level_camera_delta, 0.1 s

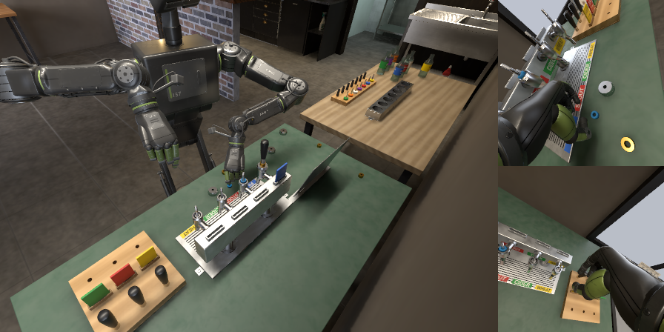R -192 452 494, 1 100 0, 58 0 -82, 8, tips 15 30 125, 15 64 125, 6 43 74, -9 40 66, -22 39 59. L -50 738 703, 1 100 0, 12 0 99, 18, tips 17 -24 106, 17 -69 108, 7 -44 74, -10 -40 66, -21 -39 59. Base. Camera 1590, 2 69 73, 100 -3 0

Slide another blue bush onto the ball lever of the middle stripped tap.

R500500500500500500501t500499500i500500500m500500500r500500500l500500500 L499503501500501501499t500500500i500500500m500500499r500500500l500500499 B500500500
